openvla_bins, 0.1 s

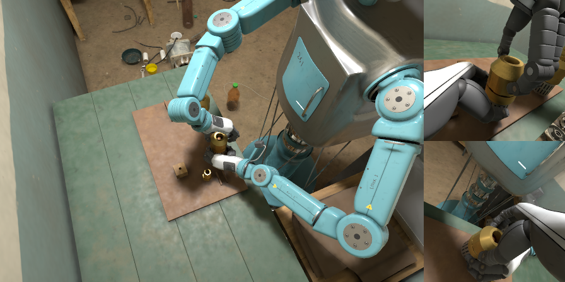R 25 -9 881, -3 48 88, 99 -8 7, 54, tips 15 12 125, 24 80 125, 7 81 126. L 22 27 940, -17 -41 89, 98 -15 12, 42, tips 15 -17 124, 21 -74 125, 4 -75 125. Base. Camera 1664, 3 -48 -88

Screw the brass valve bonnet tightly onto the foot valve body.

128 128 128 128 128 129 103 128 127 128 128 128 128 128 128 128 128 128 128 128 128 127 73 128 128 128 128 128 128 128 128 128 128 128 128
